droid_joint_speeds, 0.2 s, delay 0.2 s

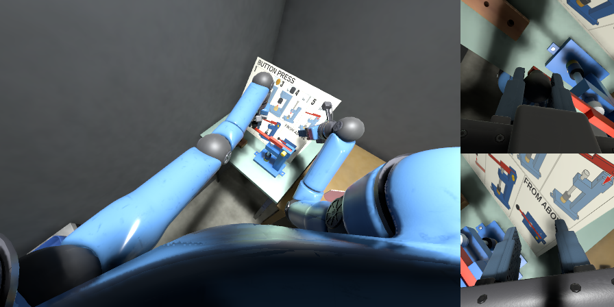R joints 38 10 132 22 -109 149, 471 -419 254, 61 -2 -79, 9 -99 10, 43. L joints -41 63 38 0 -101 14, 579 -215 219, 0 0 -100, -44 -90 0, 31. Torso joints 744. Base. Camera 97 -12 800, 50 -9 -86, -17 -99 0

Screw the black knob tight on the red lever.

[0.00, 0.00, 0.01, 0.00, 0.00, 0.00, 0.55, 0.01, -0.04, 0.07, 0.00, -0.03, -1.98, 0.73, 0.000, 0.000, 0.000, 0.00]
